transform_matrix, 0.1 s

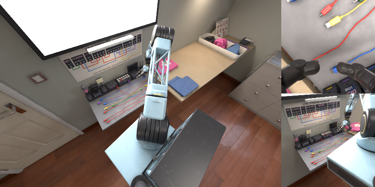R 569 -566 86, 0 2 -100, 70 71 2, 29, tips 0 -27 157, 30 125 157, 0 26 160, -30 124 157. Base. Camera -9 150 994, 41 -42 -81, -72 -69 0
matrix: -0.713 0.701 -0.001 0.569 0.701 0.713 0.024 -0.566 0.018 0.016 -1.000 0.086; gripper: 0.029; thumb: 0.000 -0.027 0.157; index: 0.030 0.125 0.157; middle: 0.000 0.026 0.160; ring: -0.030 0.124 0.157
base: 0.000 0.000 0.000

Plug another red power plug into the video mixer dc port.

matrix: -0.712 0.703 0.007 0.563 0.702 0.711 0.020 -0.582 0.010 0.019 -1.000 0.085; gripper: 0.030; thumb: 0.000 -0.028 0.158; ring: -0.030 0.125 0.157
